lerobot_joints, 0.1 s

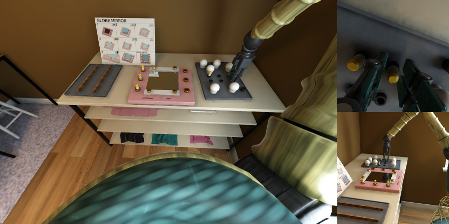R joints 153 29 -27 103 -16 -41 79, 604 -644 41, 1 0 -100, -97 26 -1, 28. Torso joints 460. Base. Head -19 52. Camera 121 -25 521, 58 -20 -79, -33 -95 0
{"j1.pos": 153.5, "j2.pos": 29.2, "j3.pos": -27.2, "j4.pos": 102.9, "j5.pos": -15.6, "j6.pos": -40.6, "j7.pos": 79.0, "grip.pos": 25, "t1.pos": 460.1, "forward.pos": 0.0, "left.pos": 0.0, "turn_left.pos": 0.0, "pan.pos": -19.1, "tilt.pos": 52.3}

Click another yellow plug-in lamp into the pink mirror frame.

{"j1.pos": 153.5, "j2.pos": 29.2, "j3.pos": -27.2, "j4.pos": 102.8, "j5.pos": -15.6, "j6.pos": -40.7, "j7.pos": 78.9, "grip.pos": 0, "t1.pos": 460.0, "forward.pos": 0.1, "left.pos": 0.0, "turn_left.pos": 0.0, "pan.pos": -19.0, "tilt.pos": 52.3}
